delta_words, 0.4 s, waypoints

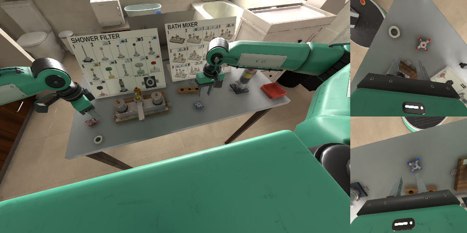R 149 436 410, 0 100 0, -97 0 -24, 37. L -356 429 286, 0 100 1, -70 -1 72, 44. Base. Camera 525, 0 85 53, 100 0 0

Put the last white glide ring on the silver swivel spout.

R near 1 tipaway 0 L right 0 tipaway 0 B492449524
